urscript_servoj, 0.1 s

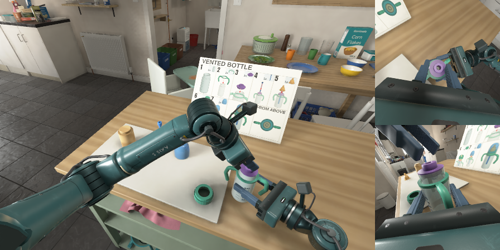R joints -3 13 -10 105 -94 46 -72, 459 -56 71, 54 83 -9, 84 -55 0, 59. L joints 48 17 -49 109 -129 82 4, 462 -49 160, 30 -57 -76, -88 -47 1, 38. Torso joints 409. Base. Head 16 38. Camera 112 23 529, 76 21 -62, 27 -96 0
servoj([-0.0524, 0.2240, -0.1815, 1.8311, -1.6489, 0.8002, -1.2495]) # right
rq_move(118) # right
servoj([0.8320, 0.2895, -0.8573, 1.8984, -2.2446, 1.4286, 0.0722]) # left
rq_move(166) # left
set_torso([0.409])
set_base([0.000, 0.000, 0.0000])
set_head([0.2749, 0.6688])

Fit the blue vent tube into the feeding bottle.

servoj([-0.0523, 0.2256, -0.1830, 1.8253, -1.6530, 0.8014, -1.2522]) # right
rq_move(147) # right
servoj([0.8636, 0.3460, -0.8019, 1.9167, -2.1863, 1.4698, 0.0728]) # left
rq_move(165) # left
